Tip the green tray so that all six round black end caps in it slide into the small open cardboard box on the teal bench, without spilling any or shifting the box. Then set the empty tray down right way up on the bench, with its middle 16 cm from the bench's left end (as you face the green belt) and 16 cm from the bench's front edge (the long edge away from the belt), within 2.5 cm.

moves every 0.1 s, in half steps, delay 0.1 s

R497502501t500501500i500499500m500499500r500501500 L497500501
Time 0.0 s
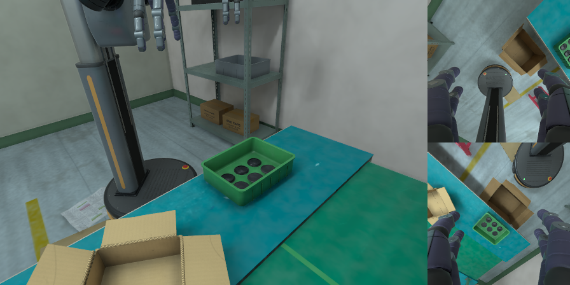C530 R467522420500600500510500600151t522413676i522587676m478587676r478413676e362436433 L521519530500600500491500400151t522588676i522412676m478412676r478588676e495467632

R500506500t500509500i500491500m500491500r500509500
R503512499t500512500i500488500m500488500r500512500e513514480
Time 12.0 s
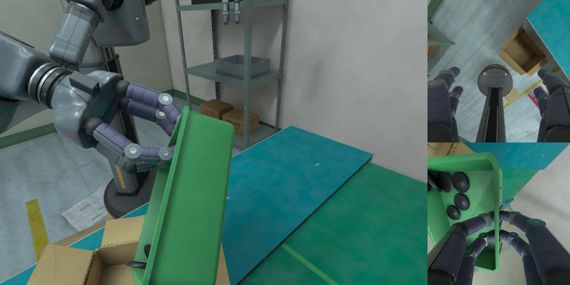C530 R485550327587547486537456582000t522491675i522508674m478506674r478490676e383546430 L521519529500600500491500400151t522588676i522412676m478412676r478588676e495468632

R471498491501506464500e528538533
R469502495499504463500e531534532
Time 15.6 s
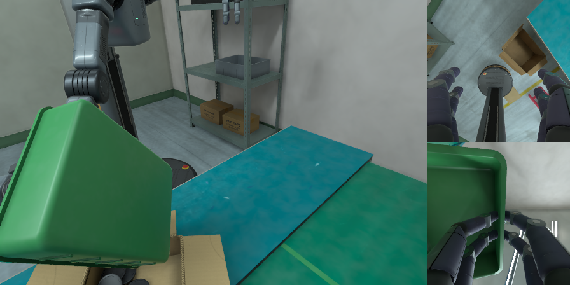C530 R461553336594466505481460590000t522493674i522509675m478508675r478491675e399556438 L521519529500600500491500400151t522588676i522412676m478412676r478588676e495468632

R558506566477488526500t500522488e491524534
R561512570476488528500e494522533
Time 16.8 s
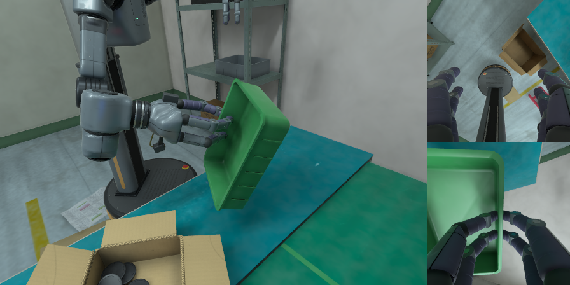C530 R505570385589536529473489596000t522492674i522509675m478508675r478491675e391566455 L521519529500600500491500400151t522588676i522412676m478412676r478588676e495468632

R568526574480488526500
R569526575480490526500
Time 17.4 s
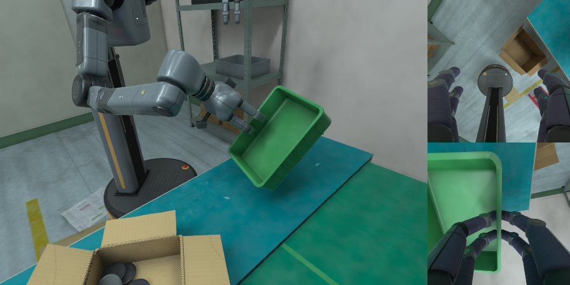C530 R528581410568568527463500593000t522492675i522508675m478507675r478491675e396563448 L521519529500600500491500400151t522588676i522412676m478412676r478588676e495467632

R561524568477490526500e569474466
R557522564477490526500e577472473
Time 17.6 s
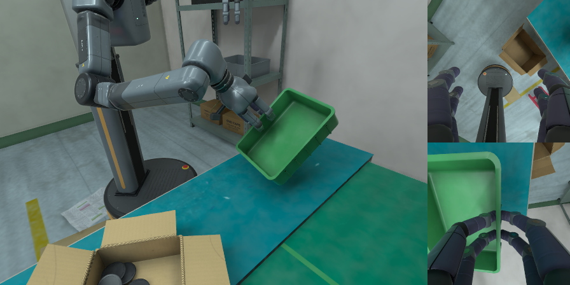C530 R536584418559577524458503591000t522492675i522508675m478507674r478491675e402561444 L521519529500600500491500400151t522588676i522412676m478412676r478588676e495468632

R553524559479488527500e585472479
R547528554479488527500e591474489
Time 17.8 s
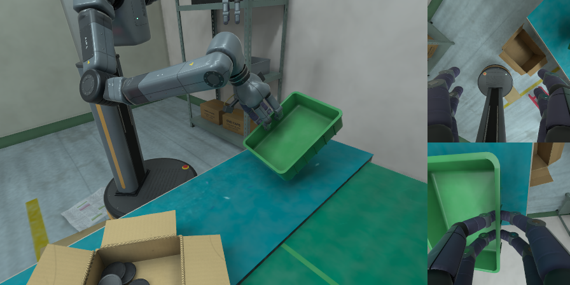C530 R541586423552583521455505589000t522492675i522508675m478507674r478491675e410558441 L521519529500600500491500400151t522588676i522412676m478412676r478588676e495467632

R544532550479490527500i501468482
R539534543479490527500
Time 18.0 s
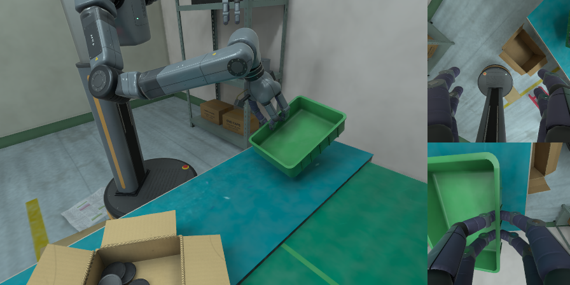C530 R548591431538591515449507586000t522491675i522508675m478507674r478491675e419555440 L521519529500600500491500400151t522588676i522412676m478412676r478588676e495468632

R534538538478488525500
R528540533478488525500e582464511
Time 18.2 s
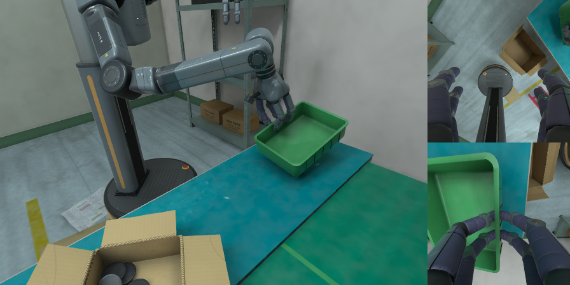C530 R552595435527596509445508583000t522491675i522508675m478507674r478491675e429552440 L521519529500600500491500400151t522588676i522412676m478412676r478588676e495467632

R520540526480490526500e579454505
R509538514485494517500m501471485e558464501
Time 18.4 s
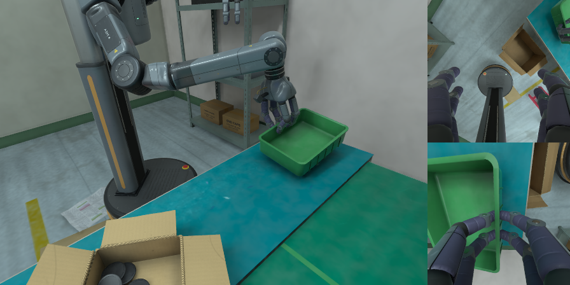C530 R555599438519598504441508581000t522491675i522508675m478507674r478491675e437548441 L521519529500600500491500400151t522588676i522412676m478412676r478588676e495467632

R503538508491496509500e534476500
R499532502e521486499
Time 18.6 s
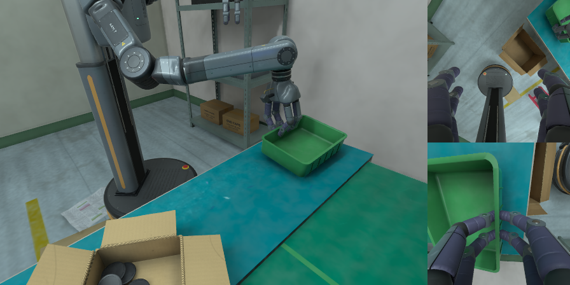C530 R557605440508600496438508578000t522491675i522508675m478507674r478491675e443544441 L521519530500600500491500400151t522588676i522412676m478412676r478588676e495467632

R496522498e511492501
Re508496502
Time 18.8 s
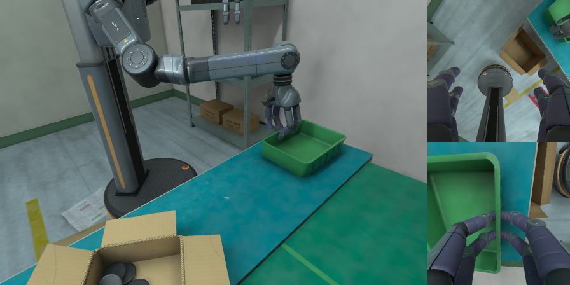C530 R557609441506600494437508577000t522491675i522508675m478507675r478491675e445542440 L521519530500600500491500400151t522588676i522412676m478412676r478588676e495467632

R497502501
hold
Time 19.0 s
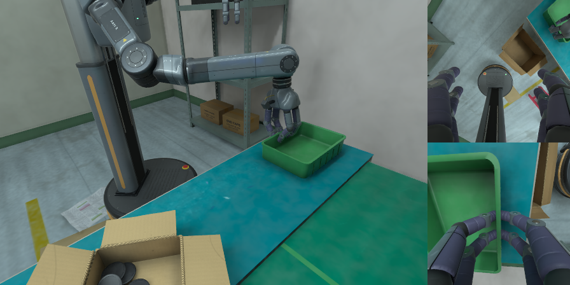C530 R557610440507600495437508577000t522491675i522508675m478508675r478491675e444542440 L521519529500600500491500400151t522588676i522412676m478412676r478588676e495467632

hold
hold
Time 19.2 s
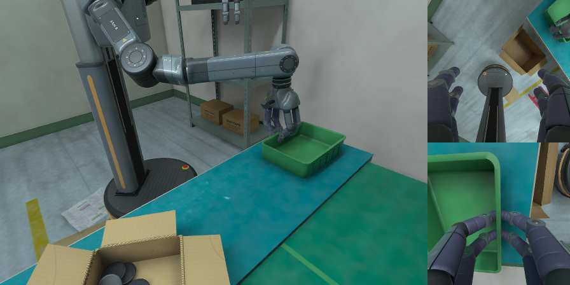C530 R557610440507600495437509577000t522491675i522508675m478508675r478491675e444542440 L521519530500600500491500400151t522588676i522412676m478412676r478588676e495467632

hold
R497500501502500501500t500512494i500483492m500484493r500521489
Rt500501500i500499500m500499500r500501500
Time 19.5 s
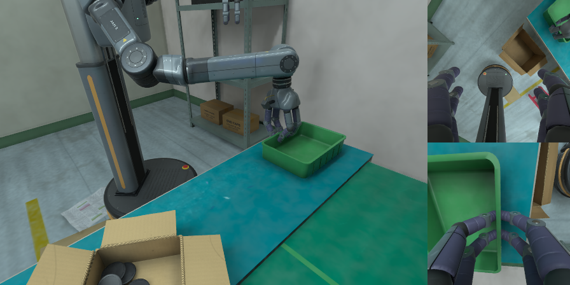C530 R557610440507600495437509577000t522491675i522508675m478508675r478491675e444542440 L521519530500600500491500400151t522588676i522412676m478412676r478588676e495467632

R497498501t500499500i500501500m500501500r500499500
R497496501t500498500i500502500m500502500r500498500
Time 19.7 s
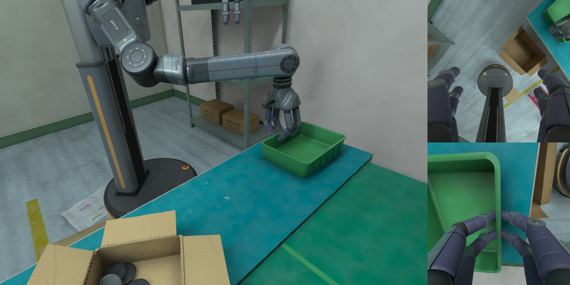C530 R557610441506600495437508577000t522490675i522509675m478508675r478490676e445542440 L521519530500600500491500400151t522588676i522412676m478412676r478588676e495467632

R497494501t500497499i500503499m500503499r500497499
R498488499t500492500i500508500m500509500r500492500
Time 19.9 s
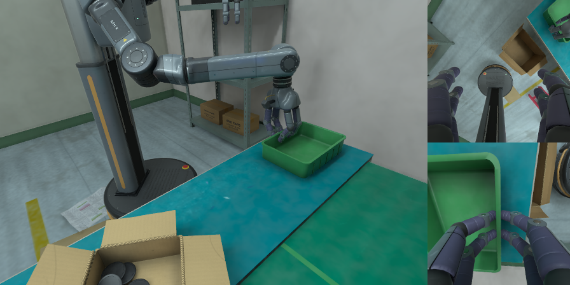C530 R557610441506600495437508577002t522489676i522510675m478510675r478488676e445542440 L521519530500600500491500400151t522588676i522412676m478412676r478588676e495467632

R498482499t500484500i500517500m500518500r500484500
R497478501t500478500i500524501m500524501r500478500
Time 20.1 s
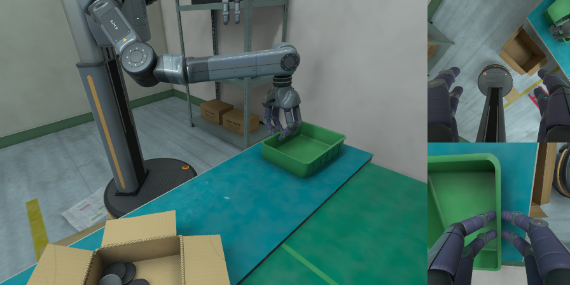C530 R557609441506600495437508577005t522487675i522511675m478511675r478487676e445542439 L521519529500600500491500400151t522588676i522412676m478412676r478588676e495467632

R496462500t500475500i500527501m500527501r500474500
R496444500t500474500i500528500m500527500r500473500
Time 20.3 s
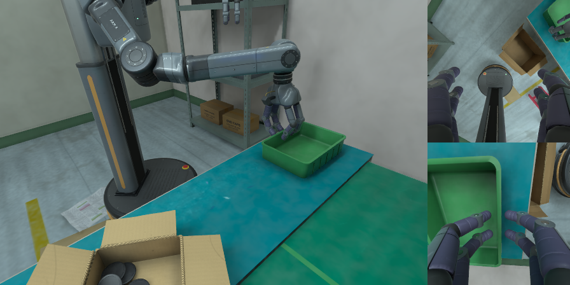C530 R557606441507600495437508577034t522473676i522525675m478526675r478474676e445541439 L521519530500600500491500400151t522588676i522412676m478412676r478588676e495467632

R493428505t500476500i500526500m500526500r500474500
R489418512m500517500r500483500
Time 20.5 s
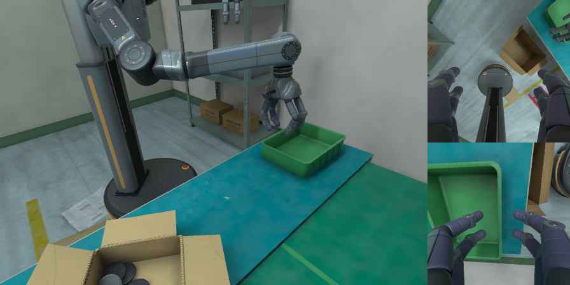C530 R557600441507600495437508577067t522456676i522542676m478542676r478458676e444540437 L521519529500600500491500400151t522588676i522412676m478412676r478588676e495467632

R483416520i500509500e507472481
R474424527e503474481
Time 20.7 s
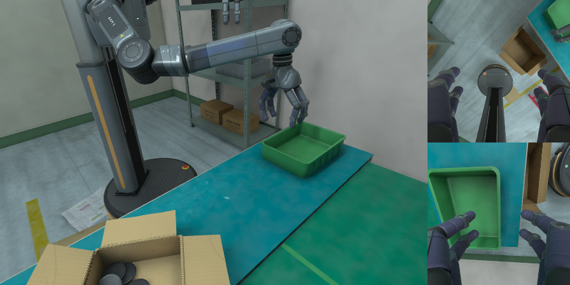C530 R556590442507600495437508577095t522443676i522557676m478556676r478444676e444538435 L521519529500600500491500400151t522588676i522412676m478412676r478588676e495467632

R474442527
R478462525
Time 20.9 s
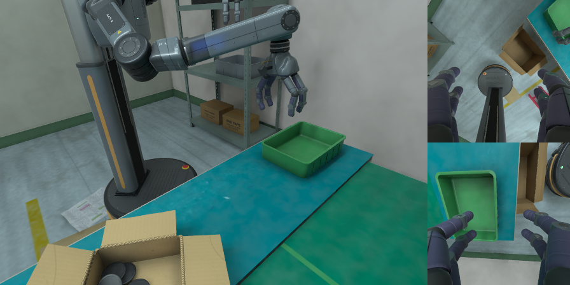C530 R554584444507600495437508577099t522441676i522559676m478559676r478441676e443535432 L521519530500600500491500400151t522588676i522412676m478412676r478588676e495468632

R486482513
hold
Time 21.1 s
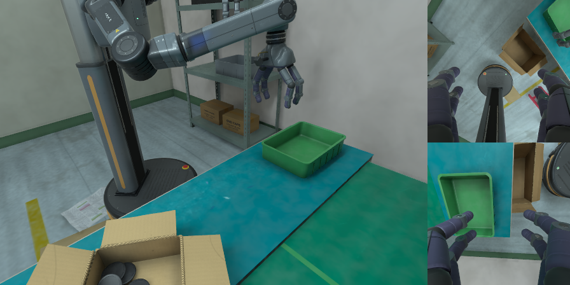C530 R551577448507600495437508577099t522441676i522559676m478559676r478441676e443534431 L520519530500600500491500400151t522588676i522412676m478412676r478588676e495467632

hold
R497502501
